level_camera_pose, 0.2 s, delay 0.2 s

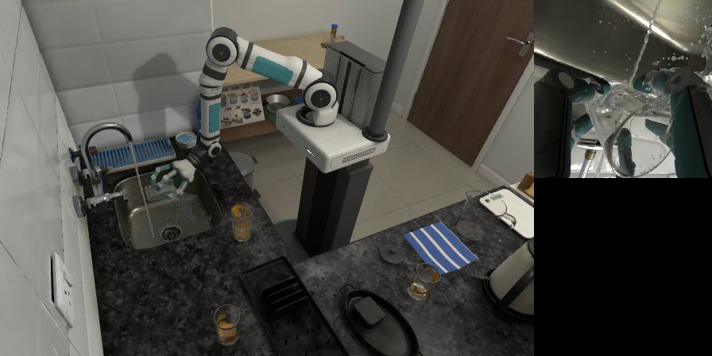R -358 952 1001, -68 43 -59, 38 -48 -79, 56, tips 0 -35 145, 33 -15 144, 19 31 144, -20 30 145, -41 -13 145. Base. Camera 1804, 3 66 75, 100 -5 0
R410738500432543441538452421056t500500500i500500500m500500500r500500500l500500500 B500500500

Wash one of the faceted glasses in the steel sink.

R414736500434530431572501431041t500527487i467514481m481468481r520469480l537512482
